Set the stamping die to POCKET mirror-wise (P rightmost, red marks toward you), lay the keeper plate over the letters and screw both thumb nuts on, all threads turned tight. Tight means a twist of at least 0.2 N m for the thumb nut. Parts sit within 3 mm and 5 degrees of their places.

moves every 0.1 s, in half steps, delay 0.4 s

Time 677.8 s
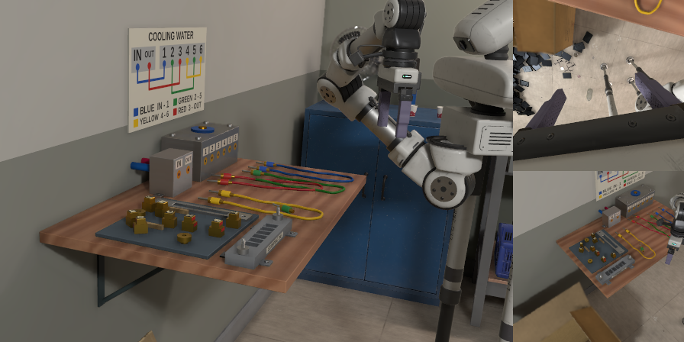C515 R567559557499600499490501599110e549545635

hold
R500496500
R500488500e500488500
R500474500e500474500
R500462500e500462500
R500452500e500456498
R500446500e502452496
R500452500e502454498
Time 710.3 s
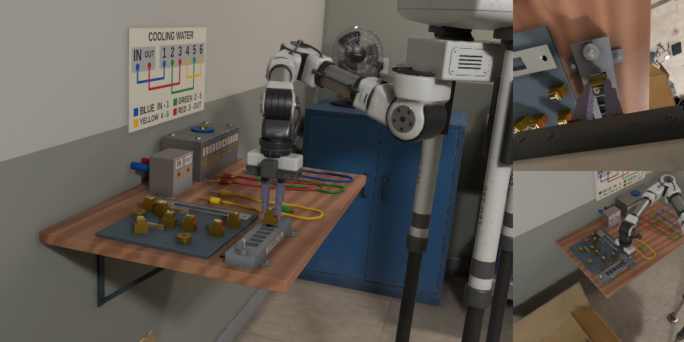C515 R508608560499600500594501467017e522534650

R500512500
hold
hold
R500502500502500500513
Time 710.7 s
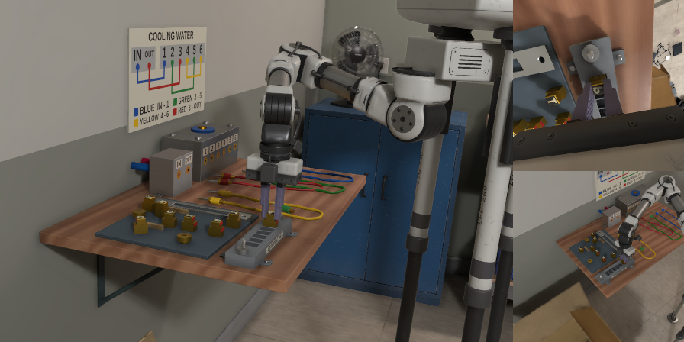C515 R508610560499600500595501467017e521535649

hold
hold
hold
hold
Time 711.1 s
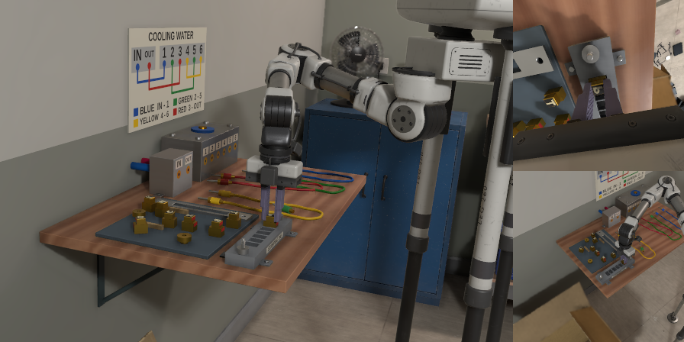C515 R508611560499600500595501467017e521535649

hold
R500498500
R500490500
R498480500500502500506
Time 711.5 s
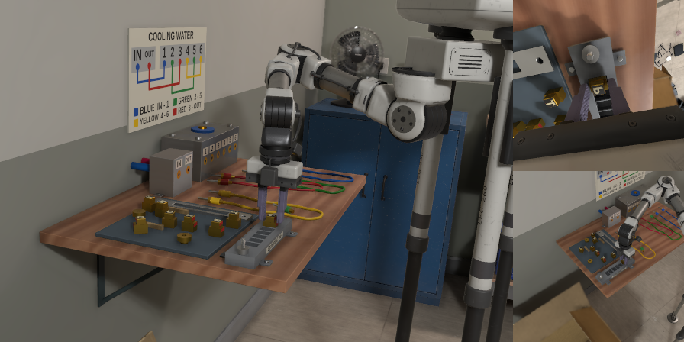C515 R508612560499600501595501467030e520535649

R494470499500506500500
R486468498500516500500
R470474495500532500500
R455484492500548500500
R433492490500568500500
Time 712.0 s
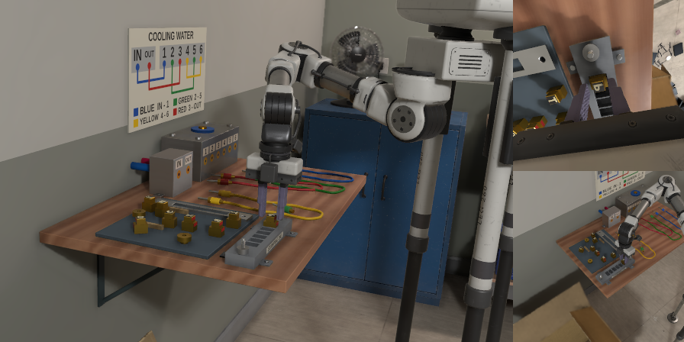C515 R508609560499600501594501467030e521534649

R417498488500586500500
R405500485500598500500
R401500483500604500500
R400500482500606500500
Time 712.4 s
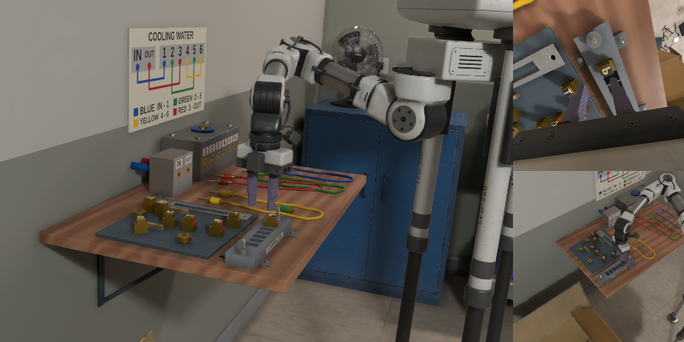C515 R501604559499600501582501443036e521531647

R397500484502606502500
R397500484502606502500
R397500484502606502500e471508446
R399500484500606502500
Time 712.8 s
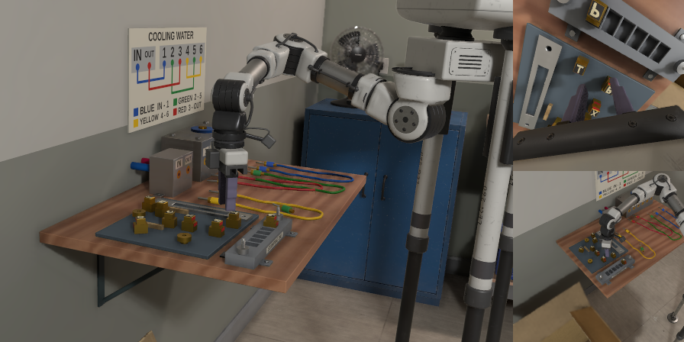C515 R482604555500600501527500404036e516529640

R403502485500602500500
R413500487500590500500
R427502487502576502500
R447504491502558502500
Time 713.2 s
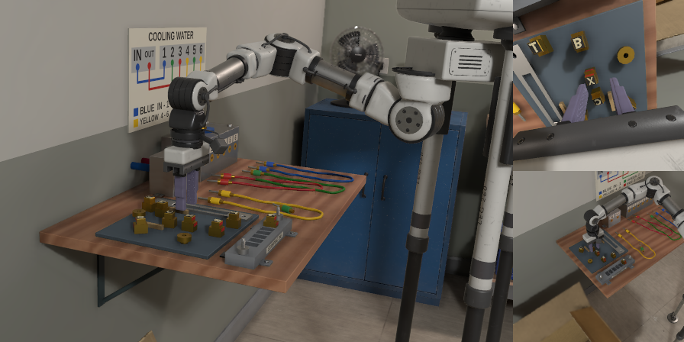C515 R461604552500600501454501411036e510529629

R465508494500538502500
R480510497500520500500
R492510499500508500500
R498508500
